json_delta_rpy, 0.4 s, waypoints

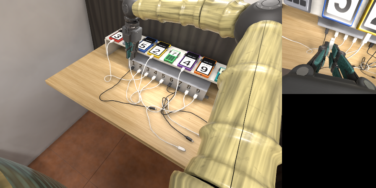R 847 -33 956, 0 0 -100, -39 -92 0, 11. Camera 145 -172 1427, 68 7 -73, 16 -98 6

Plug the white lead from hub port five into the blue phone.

{"arm": {"position": {"x": 7.9, "y": -2.7, "z": -0.2}, "rotation": {"roll": 0.0, "pitch": 0.0, "yaw": -0.1}, "grip": 0.00}}
